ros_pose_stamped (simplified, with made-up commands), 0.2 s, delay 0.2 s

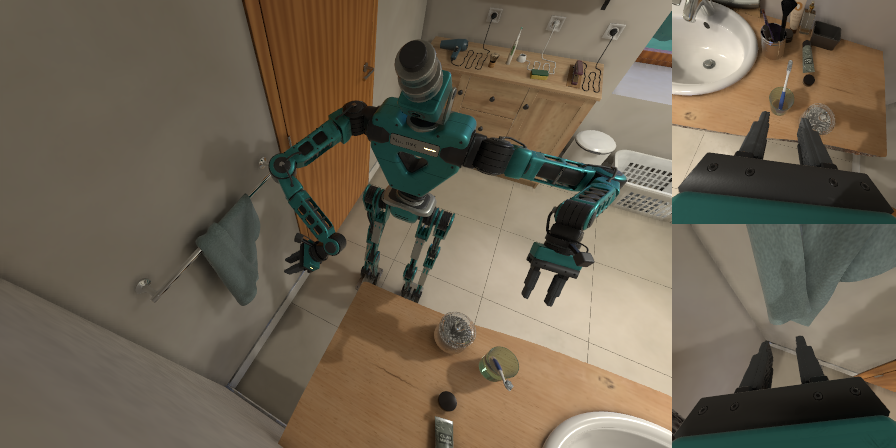R 505 -257 54, 40 -69 -60, -86 -50 0, 34. L 382 434 275, 65 6 -76, 9 -100 0, 41. Camera 865 175 997, -51 -32 -80, -48 88 -5
right_pose: {position: {x: 0.5054, y: -0.2570, z: 0.0539}, orientation: {x: 0.777, y: -0.445, z: 0.386, w: 0.223}}
right_gripper: {position: 0.0340}
left_pose: {position: {x: 0.3819, y: 0.4338, z: 0.2746}, orientation: {x: -0.937, y: -0.044, z: -0.347, w: 0.014}}
left_gripper: {position: 0.0405}

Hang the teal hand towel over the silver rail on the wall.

finished: true
